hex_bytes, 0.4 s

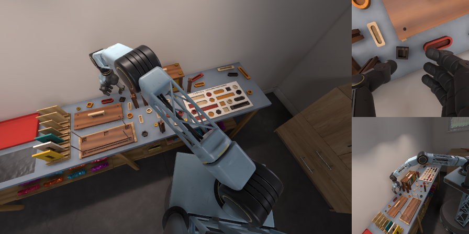R -429 821 665, -8 100 1, -99 -8 13, 51, tips 0 -38 176, 30 36 178, 0 36 178, -30 36 178. Base. Camera 1722, 0 87 49, 100 0 0

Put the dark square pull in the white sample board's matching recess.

79F716A7A8C77F2AAFA93800800800800800800800800800800800800800800800
